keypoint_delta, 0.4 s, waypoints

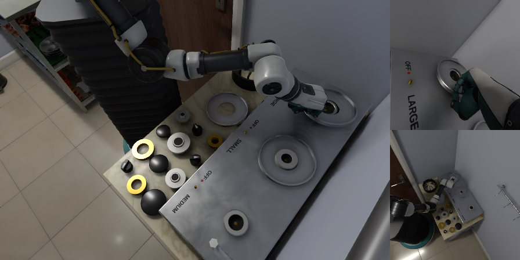R 274 589 416, 17 99 0, 98 -17 4, 0, tips 15 39 106, 19 52 108, 7 45 63, -10 43 56, -22 41 51. Base. Camera 683, -8 84 53, 100 9 0

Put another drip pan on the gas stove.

R492502491515497525514494524t507526479i507475475r500500500l501499501 B500500500
